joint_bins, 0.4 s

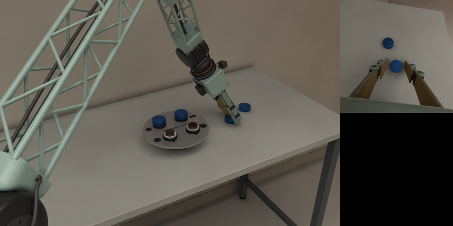R joints 14 58 87 -60 22 -84, 982 -352 37, 28 -41 -87, -82 -57 0, 62. Torso joints 221. Base. Camera -280 -337 787, 85 15 -51, 15 -99 -4

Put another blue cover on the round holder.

128 129 127 128 129 130 64 128 128 128 128
